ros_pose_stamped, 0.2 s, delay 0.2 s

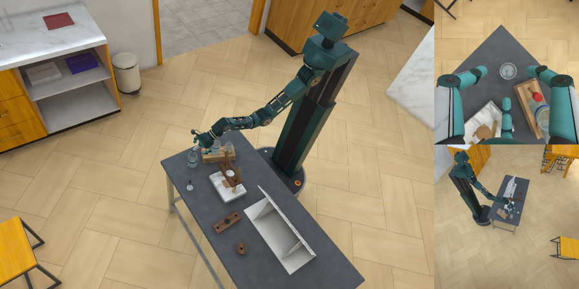R 697 -171 183, 28 -33 -90, -95 -22 -22, 80, tips 0 -49 153, 42 24 153, -42 24 153. Base. Camera 1361 672 1640, -43 -44 -79, -79 61 9
pose: {position: {x: 0.6969, y: -0.1712, z: 0.1833}, orientation: {x: 0.748, y: -0.625, z: 0.221, w: 0.037}}
gripper: {position: 0.0802}
thumb: {thumb_x: 0.0000, thumb_y: -0.0485, thumb_z: 0.1527}
index: {index_x: 0.0418, index_y: 0.0241, index_z: 0.1526}
middle: {middle_x: -0.0418, middle_y: 0.0242, middle_z: 0.1526}
base: {forward: 0.0000, left: 0.0000, turn_left: 0.000}

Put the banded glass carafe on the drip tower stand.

pose: {position: {x: 0.6970, y: -0.1712, z: 0.1444}, orientation: {x: 0.748, y: -0.625, z: 0.220, w: 0.037}}
gripper: {position: 0.0806}
thumb: {thumb_x: 0.0000, thumb_y: -0.0488, thumb_z: 0.1528}
index: {index_x: 0.0421, index_y: 0.0244, index_z: 0.1526}
middle: {middle_x: -0.0421, middle_y: 0.0244, middle_z: 0.1526}
